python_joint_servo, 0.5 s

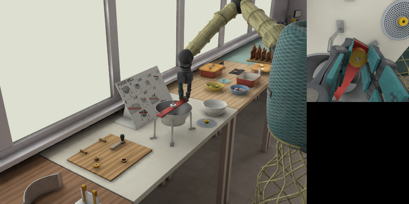R joints 146 65 12 125 -86 -58 153, 549 -430 195, 1 0 -100, -95 32 -1, 25. Torso joints 812. Base. Camera 590 1313 916, 7 -91 -40, -100 -7 -2
arm.servo_j([2.543, 1.132, 0.208, 2.184, -1.505, -1.011, 2.667])
arm.gripper.move(0.025)
torso.move(0.812)
base.move(0.000, 0.000, 0.000)

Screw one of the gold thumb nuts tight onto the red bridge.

arm.servo_j([2.545, 1.122, 0.199, 2.183, -1.502, -1.000, 2.880])
arm.gripper.move(0.035)
